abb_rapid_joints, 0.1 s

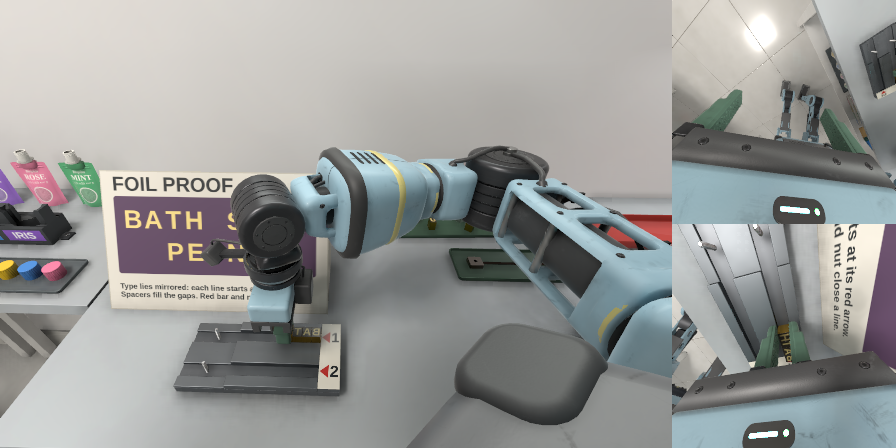R joints 113 43 -82 116 85 -94 24, 458 -171 843, 0 1 -100, 75 -66 -1, 16. L joints 157 48 -85 115 126 -107 74, 380 209 1106, -1 0 -100, 0 -100 0, 110. Torso joints 336. Base. Head -40 38. Camera 203 -56 1250, 60 -51 -61, -64 -76 0
T_ROB_R: MoveAbsJ [112.9,42.8,-82.2,115.8,85.1,-93.7,24.0], vmax, fine, tool0;
T_ROB_R: g_MoveTo 15.7;
T_ROB_L: MoveAbsJ [156.8,48.0,-85.2,115.1,125.8,-106.6,73.6], vmax, fine, tool0;
T_ROB_L: g_MoveTo 110.0;
Set_torso [336.4];
Set_base [0.0,0.0,0.0];
Set_head [-40.2,37.8];

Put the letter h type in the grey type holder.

T_ROB_R: MoveAbsJ [112.4,43.0,-82.4,116.0,84.6,-93.4,23.9], vmax, fine, tool0;
T_ROB_R: g_MoveTo 0.0;
Set_base [-0.3,0.0,0.0];
Set_head [-40.1,37.8];
